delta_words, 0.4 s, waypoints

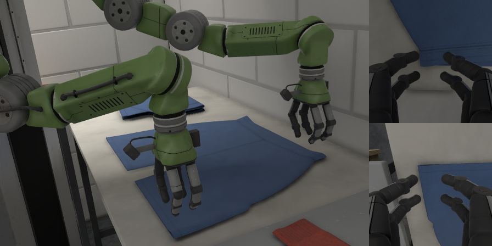R -47 382 643, 0 100 0, -39 0 92, 35, tips 18 -26 146, 18 25 146, -18 25 146, -18 -25 146. L 293 382 914, 0 100 0, -39 0 92, 35, tips 18 26 146, 18 -25 145, -18 -25 145, -18 25 145. Base. Camera 452, -3 33 94, 100 9 0

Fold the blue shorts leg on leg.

R left 2 down 56 away 10 tipaway 0 open 5t500499501i500503501m500503501r500497501 L left 1 down 56 away 8 tipaway 0 open 5t500501501i500497502m500497502r500503501 B500500500
